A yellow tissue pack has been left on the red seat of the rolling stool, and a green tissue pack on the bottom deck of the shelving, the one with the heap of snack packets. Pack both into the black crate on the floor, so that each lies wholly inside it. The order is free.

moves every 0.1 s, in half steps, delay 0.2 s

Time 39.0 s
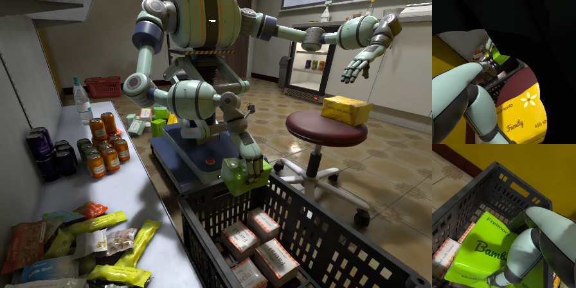C527 R525589384498599511549511413055t516504624i521574625m505574625r487583622e436536430 L638534459500600500585500553096t515536606i521370607m504369608r487369604e620495538

Rt499508501i500496500 Le502472484
Rt500511500i500494499 Le502474481
Rt500514500i500492499 Le501476478
Rt500520500i500490498m500493499r500498500 Le500474480
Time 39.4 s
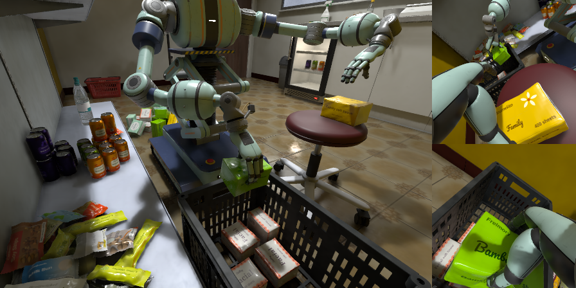C527 R525589384498599511549511413059t516501624i521576626m504575625r487583622e436536430 L638534459500600500584500554096t515536606i521370607m504369608r487369604e621488540

Rt500519500 Le500478477
Rt500516500i500492499m500494499 L499496502e498478476
Rt500512500i500494499m500495499 Le498474476
Rt499509500i500495499m500496499 Le499478474
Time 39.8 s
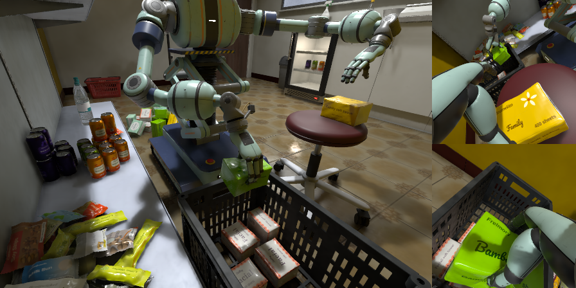C527 R525589384498599511549511413055t516504624i521574625m504575626r487582622e436536430 L638534459500600500584500554096t515536606i521370607m504369608r487369604e622482541

Rt499508500i500496499r500499500e514498498 L498496503e496478475
Rt499508501i500496500 Le495476474
L498498503501500498500e496478469
Rt500513500i500493499 Le494482471
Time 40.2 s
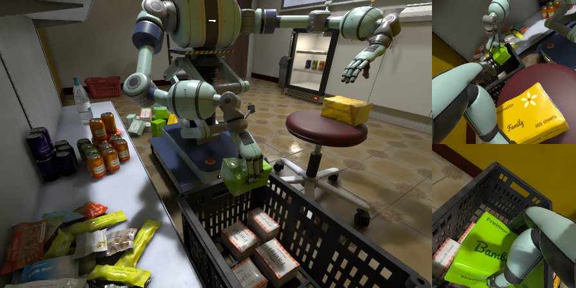C527 R525589384498599511549511413058t516502624i521575625m504575626r487582622e436536430 L638533459500600500584500554096t515536606i521370607m504369608r487369604e622476540

Rt500519500i500490498m500494499
Rt500524500i500488498m500492499r501498500 Le496498472
Rt500520500i500490499m500493499
Rt500515500i500493499m500494499
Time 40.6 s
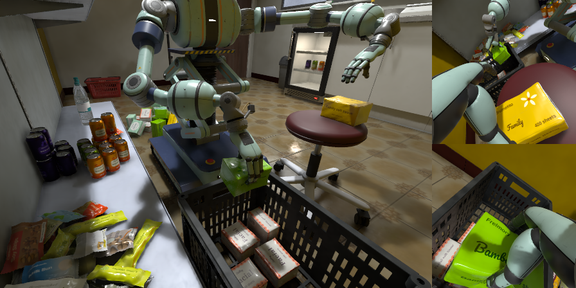C527 R525589384498599511549511413058t516502624i520575625m504575626r487582622e436535430 L638533459500600500584500554096t515536606i521370607m504369608r487369604e621471539

Rt500510500i500495499m500496499r500499500
Rt499508500i500496499
Rt499508500m500496499
Rt499508500i501496499m500496499r500499500
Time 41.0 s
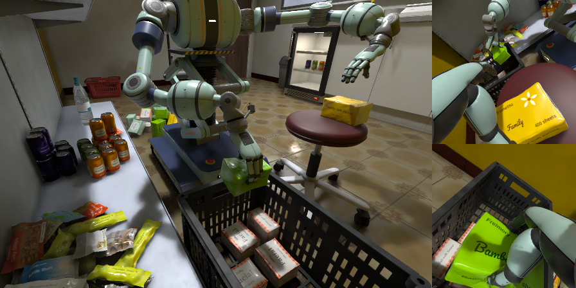C527 R525589384498599511549511413054t516505624i520574626m504574626r488582622e436536430 L638533459500600500584500554096t515536606i521370607m504369608r487369604e621470539

hold
Rt499510500i500495499
Rt499512500i500494499m500495499
Rt500513500i500493499
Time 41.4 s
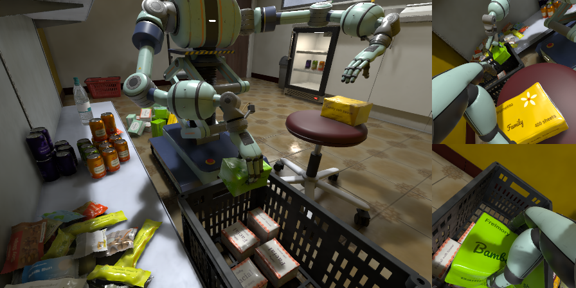C527 R525589384498599511549511413059t516502624i521576625m504575626r488583622e436536430 L638534459500600500584500554096t515536606i521370607m504369608r487369604e621470539

Rt499512500
Rt499510500i500494499
Rt499508500i500495499r500499500
Rt499507501i500496500
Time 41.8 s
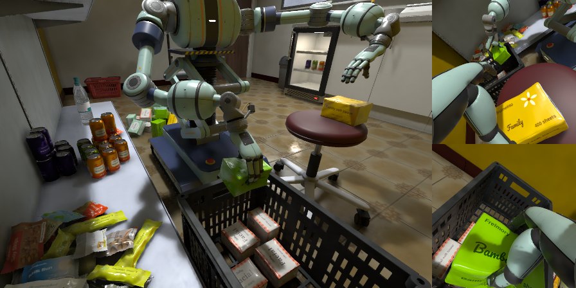C527 R525589384498599511549511413057t516503624i521575625m504575626r488583622e436536430 L638534459500600500584500554096t515536606i521370607m504369608r487369604e621470539

Rm500496500
hold
Rt500513501i500493499m500495499
Rt500517500i500491498m500493498
